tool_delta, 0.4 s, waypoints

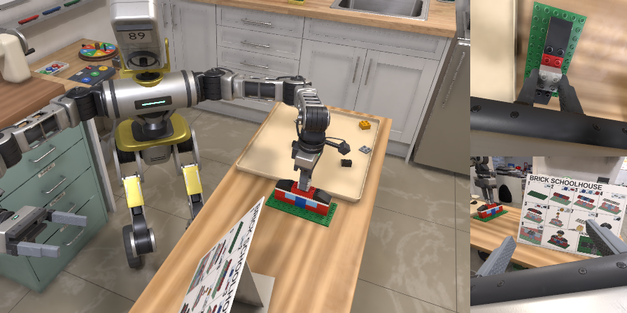R -330 605 520, 99 7 -10, -7 -33 -94, 110. L 202 725 820, 0 100 0, -45 0 -89, 31. Base. Camera 818, 0 61 79, 100 -1 0

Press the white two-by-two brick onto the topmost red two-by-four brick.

R500500500 L500500511500500500469 B500500500
